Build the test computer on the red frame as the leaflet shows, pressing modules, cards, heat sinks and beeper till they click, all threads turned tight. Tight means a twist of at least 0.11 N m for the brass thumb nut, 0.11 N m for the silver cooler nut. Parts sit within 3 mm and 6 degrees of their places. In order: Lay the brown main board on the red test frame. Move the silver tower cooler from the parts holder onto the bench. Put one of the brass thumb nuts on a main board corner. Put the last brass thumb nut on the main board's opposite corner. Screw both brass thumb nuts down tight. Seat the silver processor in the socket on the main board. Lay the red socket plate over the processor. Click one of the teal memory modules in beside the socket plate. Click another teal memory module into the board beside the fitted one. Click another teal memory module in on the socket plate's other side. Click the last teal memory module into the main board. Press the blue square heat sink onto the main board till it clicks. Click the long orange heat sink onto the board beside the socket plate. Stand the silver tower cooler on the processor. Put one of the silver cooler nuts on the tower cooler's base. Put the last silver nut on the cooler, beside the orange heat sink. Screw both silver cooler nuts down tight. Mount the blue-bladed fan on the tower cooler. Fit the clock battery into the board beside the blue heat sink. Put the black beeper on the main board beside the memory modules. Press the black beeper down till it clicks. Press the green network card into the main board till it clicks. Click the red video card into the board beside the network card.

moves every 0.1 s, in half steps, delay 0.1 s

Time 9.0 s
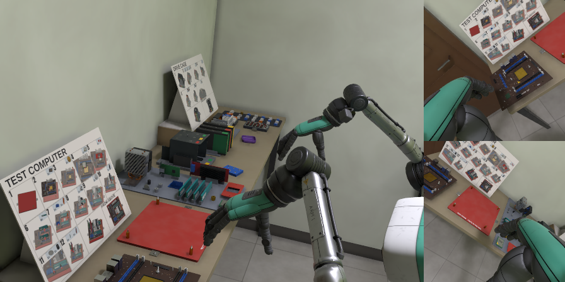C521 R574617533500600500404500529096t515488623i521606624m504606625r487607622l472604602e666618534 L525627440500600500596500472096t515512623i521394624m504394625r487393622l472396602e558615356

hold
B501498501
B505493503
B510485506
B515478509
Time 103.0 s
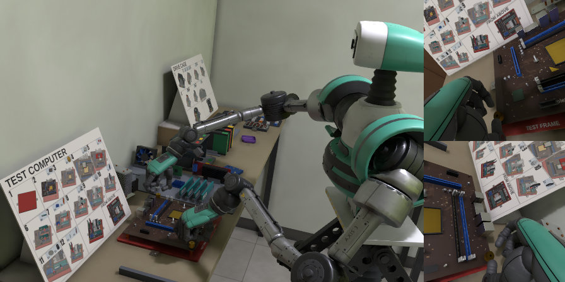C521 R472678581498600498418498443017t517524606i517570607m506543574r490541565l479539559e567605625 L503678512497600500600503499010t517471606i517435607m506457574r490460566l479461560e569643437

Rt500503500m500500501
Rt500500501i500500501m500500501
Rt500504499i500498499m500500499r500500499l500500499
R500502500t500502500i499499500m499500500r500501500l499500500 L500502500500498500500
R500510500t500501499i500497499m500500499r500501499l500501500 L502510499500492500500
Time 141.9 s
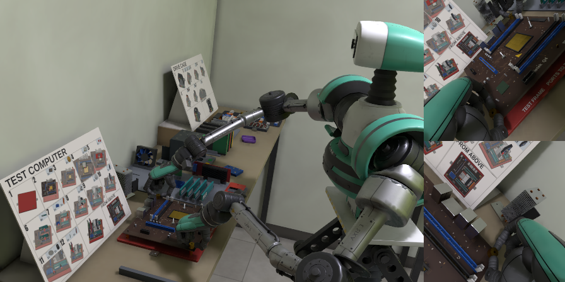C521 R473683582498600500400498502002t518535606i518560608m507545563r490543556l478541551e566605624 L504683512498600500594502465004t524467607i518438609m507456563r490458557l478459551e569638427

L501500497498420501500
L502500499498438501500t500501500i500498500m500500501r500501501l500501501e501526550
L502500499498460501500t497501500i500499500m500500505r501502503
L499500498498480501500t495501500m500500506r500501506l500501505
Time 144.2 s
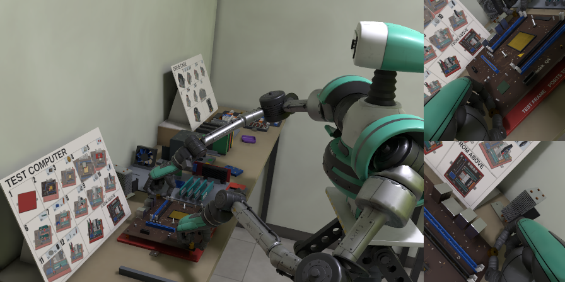C521 R473683582498600500400498502002t517535606i518560608m507545563r490543556l478541551e566605624 L503683512498600500579501439002t523465606i518440608m506457565r490459558l479459553e567635424

L497498499501520502500m500499498l500499498
L498498501501506502500r499499499
hold
hold
L498498501500498500500t497489494i502511493
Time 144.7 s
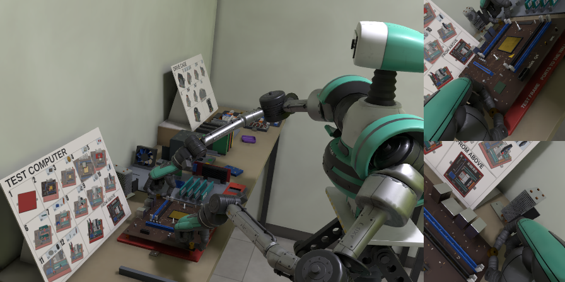C521 R473683582498600500400498502002t518535606i519560608m507545563r490543556l478541551e566605624 L503683512498600501576502435003t523465606i518440608m506456564r490458557l478459551e567633423

L500498500500488500500t500501500i500501500r501500500
L500500500500460500500i500499500
L500500500500432500500t501502500i500498500
L502500499501420502500t501502501i500497500
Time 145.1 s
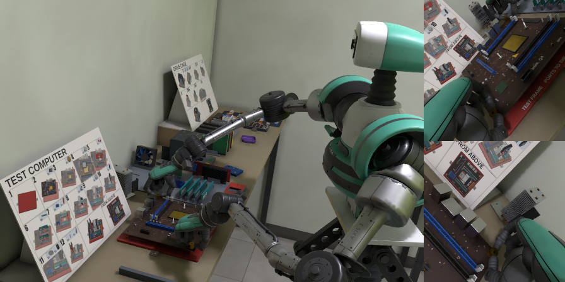C521 R473683582498600500400498502002t518535606i519560608m507545563r490543556l478541551e566605624 L503683512498600500587502452004t523467607i518439609m506456563r491458557l478459551e569638427

L502500499501420502500t500502500i500498500
L502500499498438501500
L502500499497460499500t497500499m500501504r500502503l500501503
L501500497498480501500t496500500m500501507r499501506
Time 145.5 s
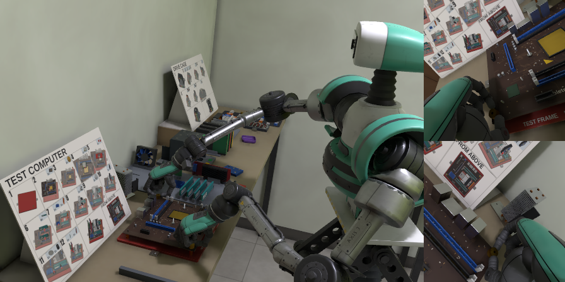C521 R473683582498600500400498502002t518535606i519560608m507545563r490543556l478541551e566605624 L503683512497600499600503502007t523469607i518437609m506456564r491459557l478459552e571644438

Lt496500500i500500499m500501507l501503504
L500500500500498500500t497500500m500500506r500501503l501501504
Lt498500500r500500502l500501504
Lr500500502
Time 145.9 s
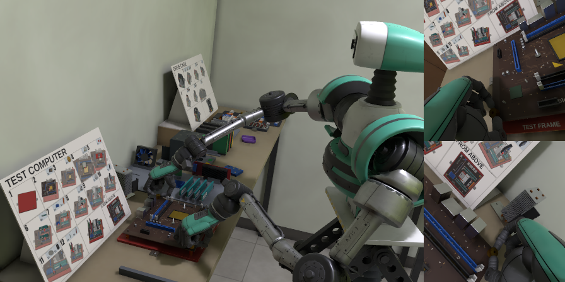C521 R473683582498600500400498502002t518535606i519560608m507545563r490543556l478541551e566605624 L504683512497600499600503506007t519469607i518437608m506457572r490460563l479461556e571645439

Lt499497500i500503500m500500502r500499503l500500503
Lt499495500i500505500r500500502
Lt499497500
Lt500501499i500500499
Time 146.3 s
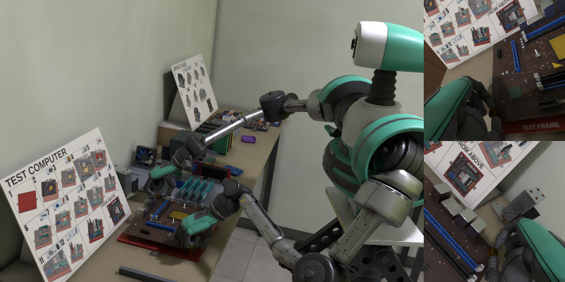C521 R473683582498600500400498502002t518535606i519560608m507545563r490543556l478541551e566605624 L504683512497600499600503506004t517467607i518439608m506457574r490460566l479461560e571645439

Lt501493495i502507495m500499498r500500499l500500498
Lt502484491i503515491m500500497r500500497l501500497
L499498498500506500500t503479487i504519488m500500497
L499498498500534500500m500500497r500500497l501499497e494482466
L497500499500562500500t501478487i502520487m500500497r500500497
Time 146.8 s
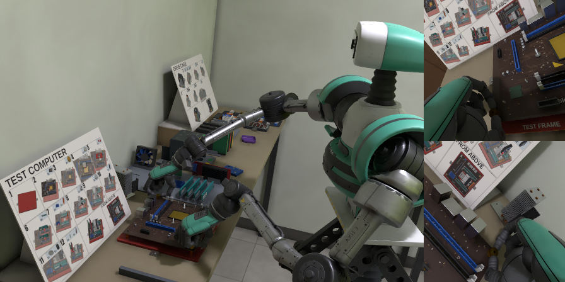C521 R473683582498600500400498502002t518535606i519560608m507545563r490543556l478541551e566605624 L503683512497600499600503495003t519466606i519440607m506457571r490460563l479461557e570643436

L499500498502576499500t501481489i503518489m500500497l500500498
L499500498502576499500t500479487i504520487m500500497r500500497l500500498
L498500501500566500500m500500497l500500498
L498500501500554500500m500500497r500499497l500499498
